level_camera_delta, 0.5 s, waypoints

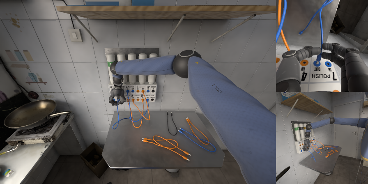R -187 563 727, -15 98 12, -98 -13 -18, 0, tips 0 -14 159, 15 9 160, -15 9 160. Base. Head 7 31. Camera 772, 0 52 86, 100 0 0

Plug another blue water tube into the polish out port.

R505398333499491500499t500504497i500498499m500496499 B500500500 E500500
